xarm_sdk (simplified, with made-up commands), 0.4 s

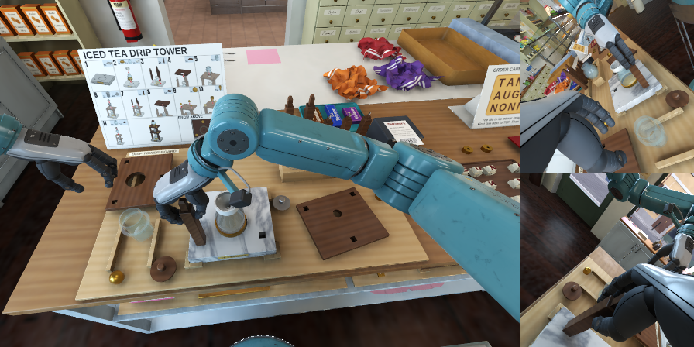R 389 109 924, 0 1 -100, -1 100 1, 18, tips 15 30 124, 24 63 125, 7 63 125. L 469 303 944, 0 0 -100, -27 96 0, 39, tips 15 -20 124, 24 -74 125, 6 -74 126. Base. Camera 158 -7 1320, 63 -6 -78, -10 -100 0
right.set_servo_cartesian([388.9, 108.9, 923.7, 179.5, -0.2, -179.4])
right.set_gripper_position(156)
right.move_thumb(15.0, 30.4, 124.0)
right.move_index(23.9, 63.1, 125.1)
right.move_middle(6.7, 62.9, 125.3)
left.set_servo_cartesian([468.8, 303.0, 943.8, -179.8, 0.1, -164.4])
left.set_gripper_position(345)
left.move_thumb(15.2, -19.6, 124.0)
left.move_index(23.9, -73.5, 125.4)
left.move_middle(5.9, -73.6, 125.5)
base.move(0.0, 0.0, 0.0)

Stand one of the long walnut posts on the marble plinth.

right.set_servo_cartesian([389.0, 108.9, 923.3, 179.5, -0.2, -179.4])
right.set_gripper_position(223)
right.move_thumb(15.3, 25.7, 124.2)
right.move_index(23.6, 68.0, 125.2)
right.move_middle(6.3, 67.6, 125.4)
left.set_servo_cartesian([468.8, 303.1, 943.7, -179.8, 0.1, -164.4])
left.move_thumb(15.3, -19.1, 124.0)
left.move_index(23.9, -73.2, 125.4)
